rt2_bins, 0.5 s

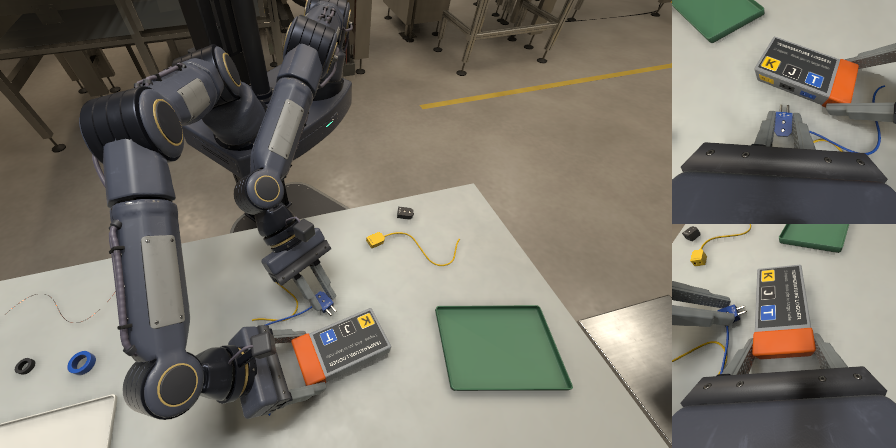R 566 -471 19, 33 64 -70, 89 -47 0, 79. L 514 -371 22, 69 -12 -72, -17 -99 0, 24. Camera 705 -552 575, -40 47 -79, 78 63 -2

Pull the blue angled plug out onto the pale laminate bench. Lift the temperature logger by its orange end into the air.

0 128 128 128 128 128 128 96 128 128 130 128 128 128 172
